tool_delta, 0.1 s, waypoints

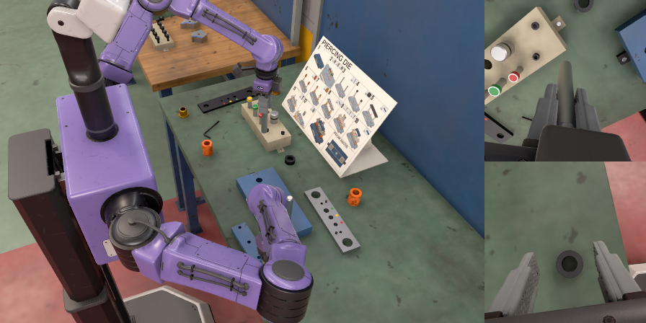R 103 1014 582, 23 83 -52, -92 0 -40, 60. L 67 879 1104, 0 100 1, -37 1 -93, 20. Base. Camera 1077, 0 71 70, 100 1 0

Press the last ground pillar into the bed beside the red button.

R501501500500500500500 L524587519500500502481 B501500499
